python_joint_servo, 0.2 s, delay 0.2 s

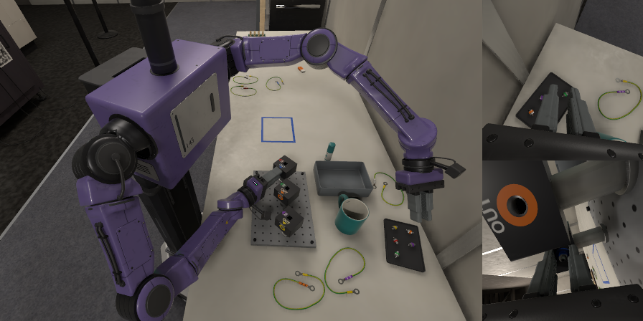R joints 37 35 82 113 98 -29 50, 315 122 83, 37 93 0, -13 5 -99, 21. L joints 107 11 33 54 9 -39 129, 726 83 164, 38 -52 -76, -81 -58 -1, 17. Torso joints 779. Base. Camera 476 -423 756, -33 60 -73, 89 45 -3
right.servo_j([0.637, 0.613, 1.425, 1.974, 1.711, -0.511, 0.873])
right.gripper.move(0.021)
left.servo_j([1.866, 0.188, 0.576, 0.938, 0.165, -0.683, 2.259])
left.gripper.move(0.017)
torso.move(0.779)
base.move(0.000, 0.000, 0.000)

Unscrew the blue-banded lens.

right.servo_j([0.637, 0.613, 1.425, 1.974, 1.712, -0.510, 0.872])
left.servo_j([1.875, 0.189, 0.575, 0.943, 0.168, -0.692, 2.265])
